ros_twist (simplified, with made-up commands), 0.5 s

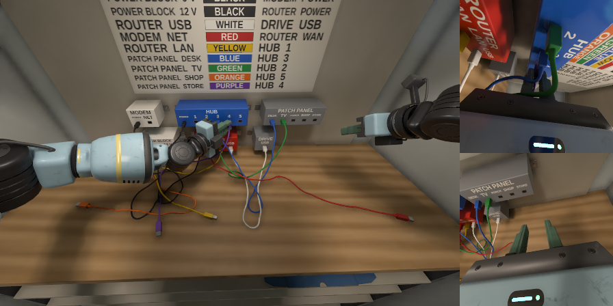R 583 -351 224, 77 8 -64, 9 -100 -1, 34. L 685 8 180, 79 -61 0, 1 2 100, 12. Base. Head 0 40. Camera 185 0 476, 77 0 -64, 0 -100 0

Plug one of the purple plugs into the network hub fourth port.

right_twist: {linear: {x: 0.000, y: 0.000, z: 0.000}, angular: {x: 0.00, y: 0.00, z: 0.00}}
right_gripper: {position: 0.034}
left_twist: {linear: {x: 0.005, y: 0.000, z: -0.002}, angular: {x: -0.01, y: 0.00, z: 0.00}}
left_gripper: {position: 0.000}
cmd_vel: {linear: {x: 0.000, y: 0.000}, angular: {z: 0.000}}
head: {pan: 0.00, tilt: 0.00}
